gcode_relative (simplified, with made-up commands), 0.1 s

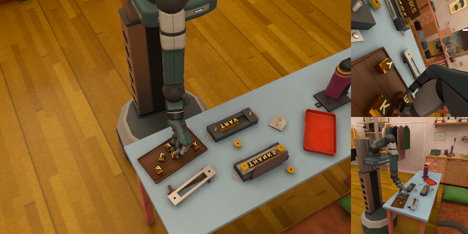R 529 -146 755, 8 -39 -92, 98 20 0, 8, tips 15 30 124, 15 63 126, 7 43 74. Camera 1160 -403 1894, -55 22 -80, 39 92 -1

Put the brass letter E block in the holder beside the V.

G91 G1 X0.0 Y0.0 Z0.0 A-3.0 B-0.8 C3.1 S5.4
